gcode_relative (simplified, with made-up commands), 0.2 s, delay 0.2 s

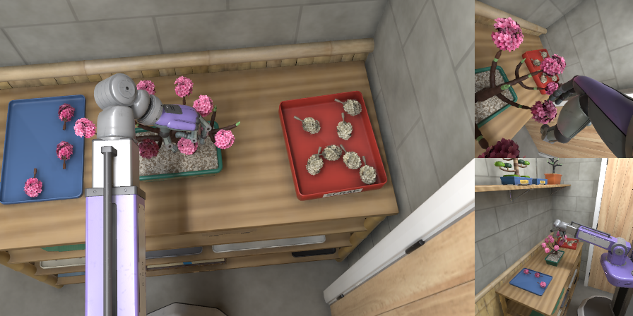R 497 -292 1023, -38 0 -92, -1 -100 0, 50, tips 13 12 121, 25 77 123, 6 78 123, -8 29 66, -17 31 58. Base. Camera 9 -212 2053, 36 -15 -92, -39 -92 0

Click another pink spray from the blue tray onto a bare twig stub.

G91 G1 X14.8 Y36.2 Z26.3 A-2.2 B-4.3 C-2.1 S71.1
M100 (thumb) -0.3 -2.9 0.1
M100 (index) 0.0 2.3 0.3
M100 (middle) 0.0 2.1 0.6
M100 (ring) -0.1 1.6 1.8
M100 (little) -0.4 0.1 2.4
